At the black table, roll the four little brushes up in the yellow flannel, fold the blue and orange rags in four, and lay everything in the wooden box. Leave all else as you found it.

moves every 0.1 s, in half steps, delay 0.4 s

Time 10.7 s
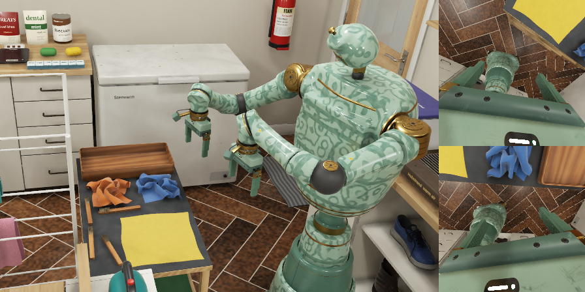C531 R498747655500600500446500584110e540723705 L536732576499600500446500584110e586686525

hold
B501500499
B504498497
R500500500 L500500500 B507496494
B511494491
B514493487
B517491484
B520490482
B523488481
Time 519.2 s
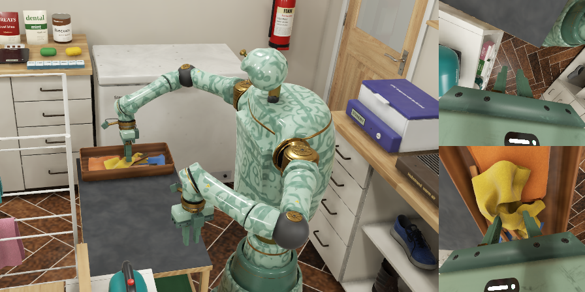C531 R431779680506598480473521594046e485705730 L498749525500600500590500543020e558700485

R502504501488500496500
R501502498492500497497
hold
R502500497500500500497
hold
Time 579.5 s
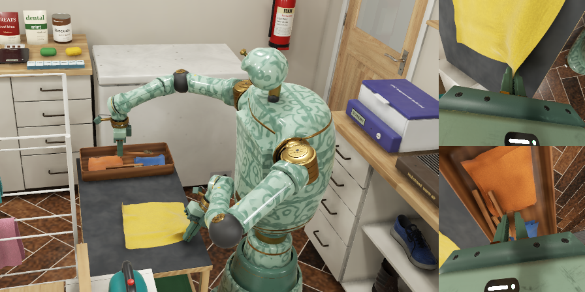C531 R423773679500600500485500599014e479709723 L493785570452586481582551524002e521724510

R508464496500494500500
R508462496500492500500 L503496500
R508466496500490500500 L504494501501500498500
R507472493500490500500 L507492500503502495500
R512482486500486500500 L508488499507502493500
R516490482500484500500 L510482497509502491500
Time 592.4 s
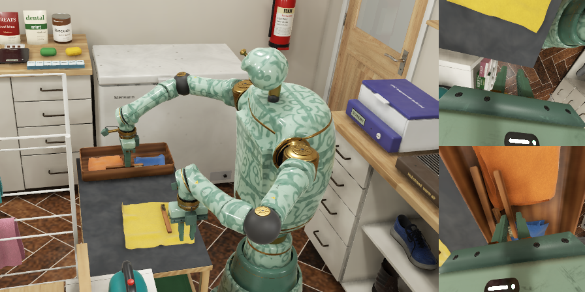C531 R431782675500600499472501596019e481712724 L495763545500600500596500527022e542702490

hold
hold
R501498498500500500481
hold
R502500497
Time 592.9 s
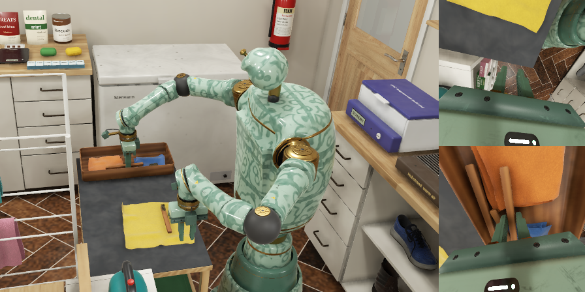C531 R431785675500600500472501596019e481713724 L495763545500600500596500527022e542702490

R502500497
hold
hold
hold
hold
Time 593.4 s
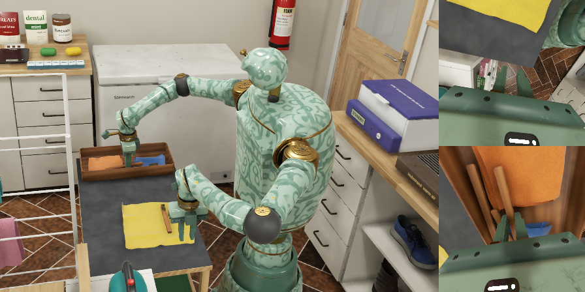C531 R431785674500600500472501596014e481713724 L495763545500600500596500527022e542702490

hold
R500492500
R499484502
R500478503
R500474503
R500472503
R500472503
R499472502
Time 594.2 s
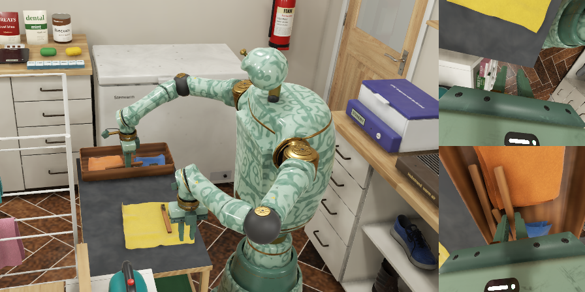C531 R431783674500600499472501596014e481713724 L494763545500600500596500527022e542702490

R499474502
R500480503
R500484503
hold
hold
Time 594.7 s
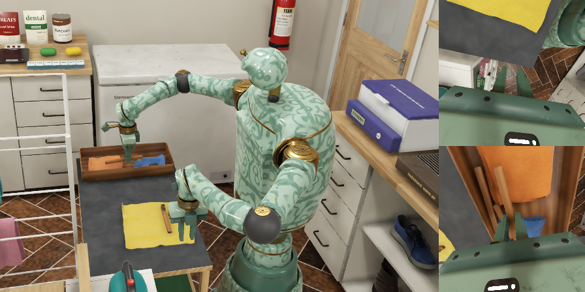C531 R431776675500600499472501596014e481710725 L495763545500600500596500527022e542702490

hold
R501486498500492500500
R502476497500484500500
R504472498502480501500
R504474498502478501500
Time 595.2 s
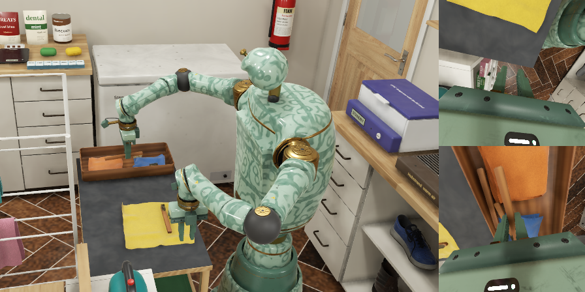C531 R431773675500600499472501596014e481709726 L495763545500600500596500527022e542702490

R503476495500472500500
R505480493501466498500
R506484492501464498500
R505486489500464500500
R508488486500464500500
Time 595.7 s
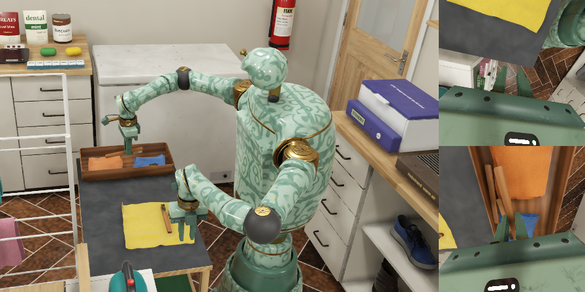C531 R432768675500600500459500591014e482707726 L495763545500600500596500527022e542702490

R510488483500464500500
R512490479501464498500
R512490477501464498500
R513490475500464500500
R514490473500464500500
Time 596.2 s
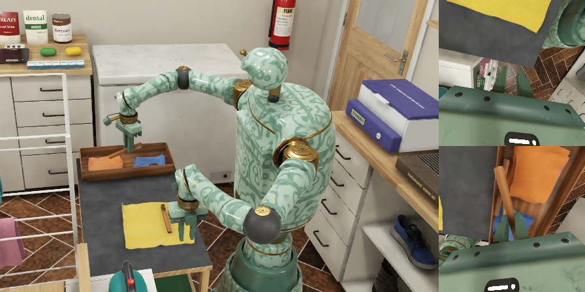C531 R433764672500600500431500573014e481706725 L495763545500600500596500527022e542702490

R514492473500464500500
R515494472500464500500
R515496472501464498500
R515498472501464498500
R515498472500462500500
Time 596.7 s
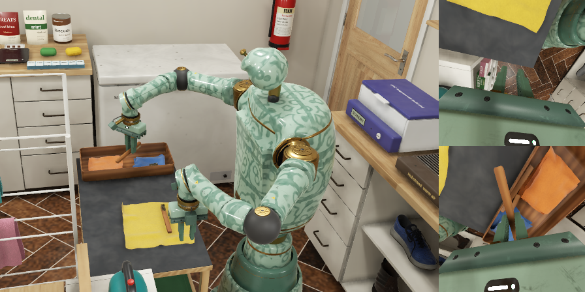C531 R436761665500600501410500543014e478706722 L495763545500600500596500527022e542702490

R515500472502464501500
R516500470500464500500
R518500468501464498500
R519500470501464498500
R519500470500464500500
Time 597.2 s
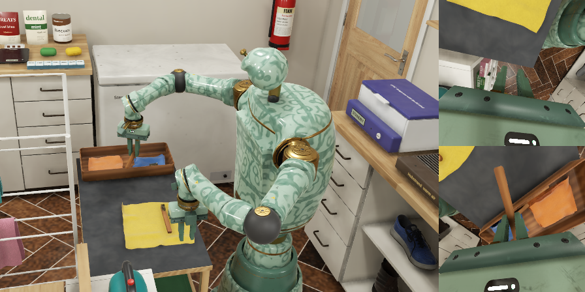C531 R440760658500600501401500513014e476707719 L494763545500600500596500527022e542702490

R519500467500464500500
R520500465500464500500
R520500465501464498500
R520502465501462498500
R520502468501462498500
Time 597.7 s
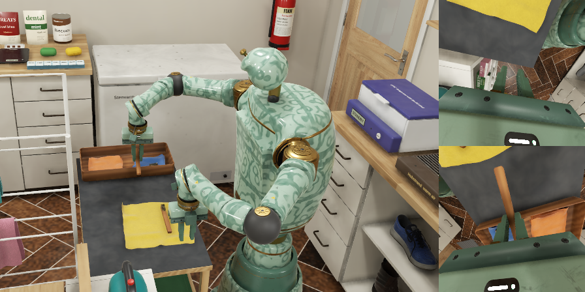C531 R444761650500600502402500479014e474709714 L494763545500600500596500527022e542702490

R520502468500464500500
R520500465500464500500
R519500467500464500500
R519502467501464498500
R519502467501464498500
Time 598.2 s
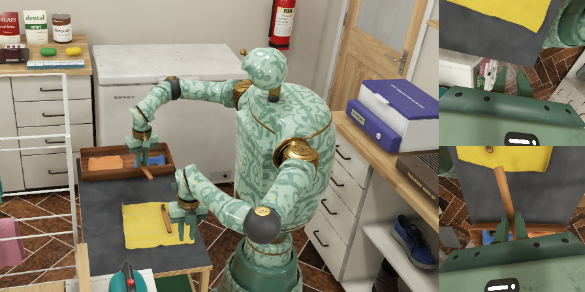C531 R449761640500600503416502446014e471711707 L495763545500600500596500527022e542702490

R519502467501464498500
R519504467500464500500
R522506466500464500500
R522506466501464498500
R519504467501464498500e497518466
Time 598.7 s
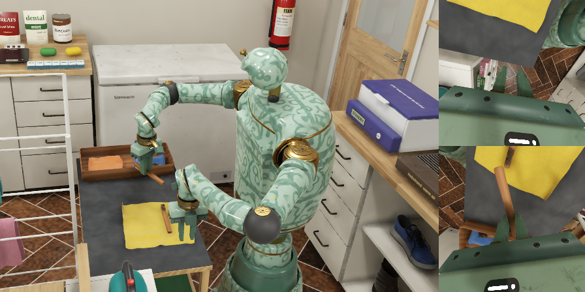C531 R455762630500600504441503419014e468713698 L495763545500600500596500527022e542702490

R519506467501464498500
R519506467500464500500
R519506467500464500500
R519506470501464498500
R519508470501464498500
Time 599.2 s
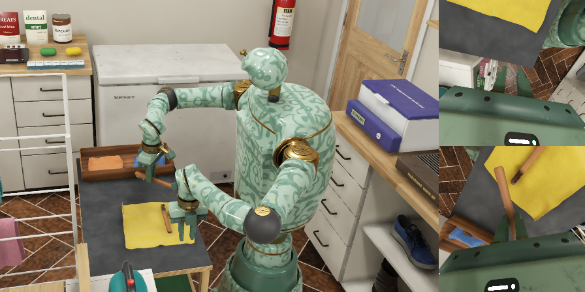C531 R459763622499600505468504405014e467716691 L495763545500600500596500527022e542702490

R519508470501464498500
R516506470501462498500
R516506470500462497500
R518508471498464499500e508524469
R518510471500464500500e509524470
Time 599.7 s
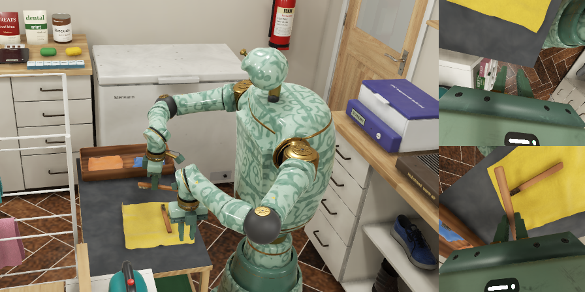C531 R464766613499600505502505400014e467720682 L495763545500600500596500527022e542702490

R516510470501464498500e509520467
R517510473501464498500e510518468
R517510473501464498500e511518471
R516510474500464500500e511518471
R516512474500464500500e513520472
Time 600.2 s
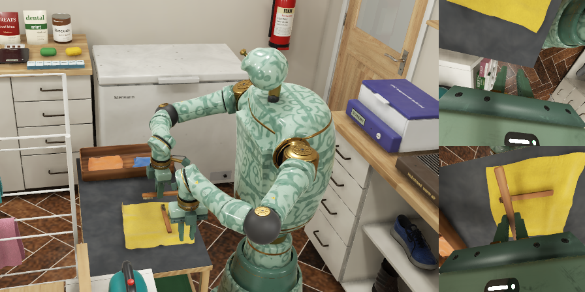C531 R469768605499600505537505407014e469725673 L494763545500600500596500527022e542702490

R515510476501464498500e513520472
R515510476501464498500
R512512479501464498500
R511512481501464498500
R510512483501464498500
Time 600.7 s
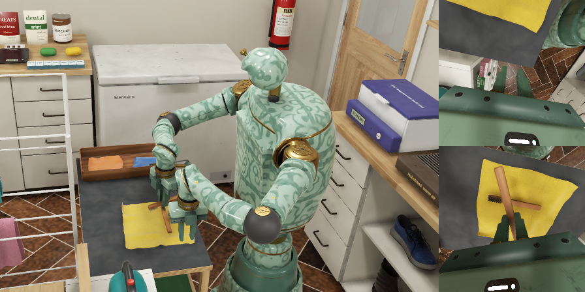C531 R473771598498600506566506425014e472730665 L495763545500600500596500527022e542702490

R510512483501464498500
R510512483500464497500
R509512484500464497500e508506486
R509512487501464498500
R506510487500464500500
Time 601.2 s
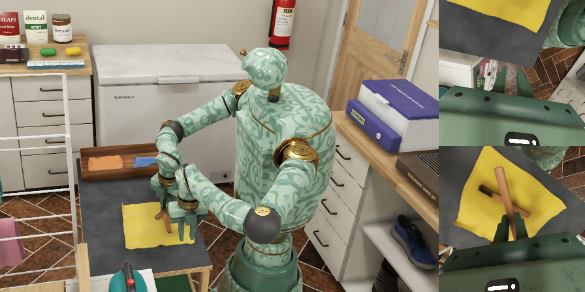C531 R476775592498600507587505451014e475735659 L495763545500600500596500527022e542702490

R507510490498464499500
R505510493500464497500
R503510495501464498500
R502510497501464498500
R502508497501474498500e501502498
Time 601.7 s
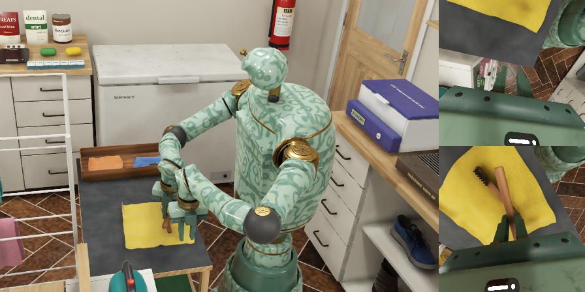C531 R478778588498600507599503484014e478738655 L495763545500600500596500527022e542702490

R501506498500482500500e497494500
R501506498500486500500
R503506500500488500500
hold
R500500500500498500500
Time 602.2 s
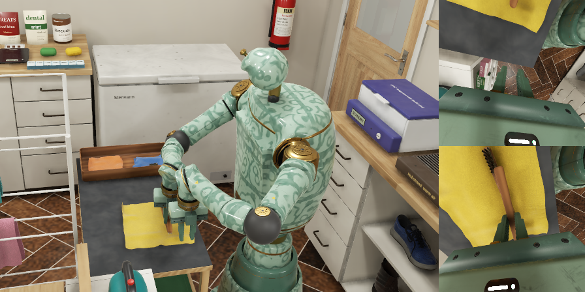C531 R479781586498600506599501515014e481741653 L495763545500600500596500527022e542702490

hold
hold
R502502501
R500504500
R500508500500498500500
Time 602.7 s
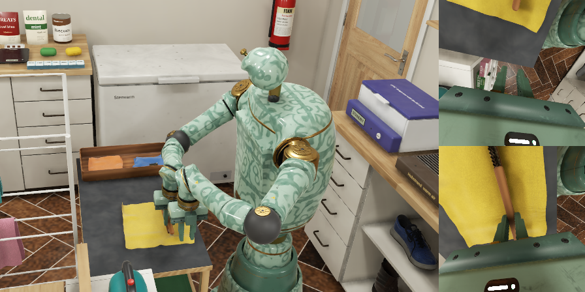C531 R479782586497600506597501523014e481741653 L495763545500600500596500527022e542702490

R500508500
R502508501
R500508500
R500506500500498500500
R500504500
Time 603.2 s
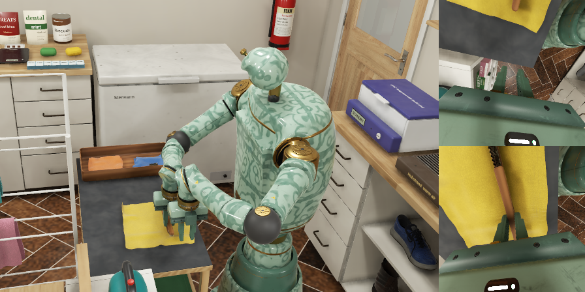C531 R479783586497600506597501524014e481742653 L495763545500600500596500527022e542702490

hold
R502500501
hold
hold
R500498500500500500510
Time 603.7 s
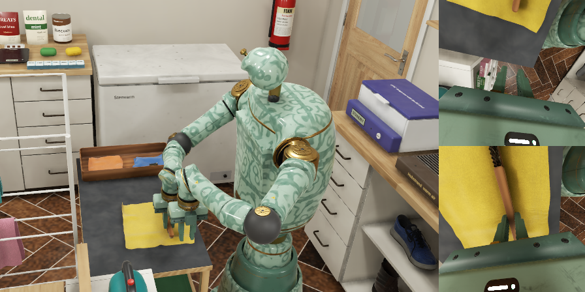C531 R479786586498600506597501525014e482743653 L495763545500600500596500527022e542702490

R500498500500500500505
hold
hold
hold
hold
R502498501
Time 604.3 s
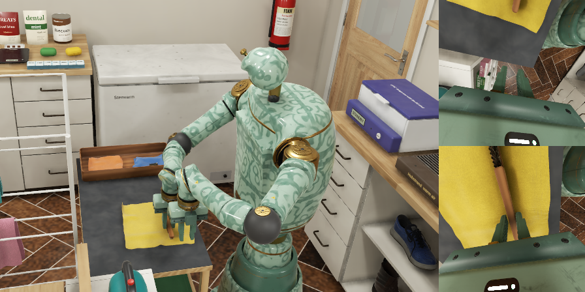C531 R479786586498600506597501525019e482743653 L495763545500600500596500527022e542702490

R502492501
R500484503498502499500
R499476504
R499468504497502500500
R500466507497504500500
R499468509497504498500
R496474512497506498500
R494476518498508499500
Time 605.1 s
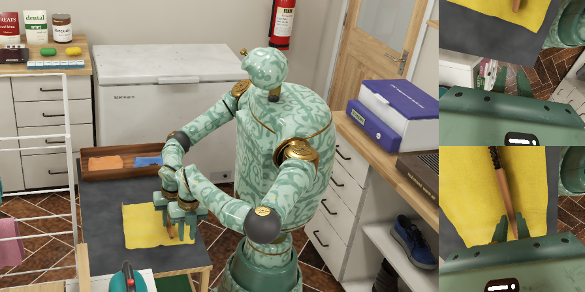C531 R479782587498600505597501524019e480740654 L495763545500600500596500527022e542702490

R492478529498514499500
R488478538497518500500
R484480547497520500500
R480480552500522500500
R479480557500526500500e485486556
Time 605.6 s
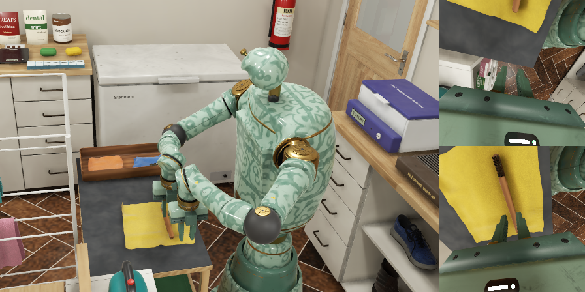C531 R478775589499600503598501520019e476736658 L495763545500600500596500527022e542702490

R479482561498528499500
R476484564498528499500
R476484564500528500500
R479488561501526498500
R479490561501526498500
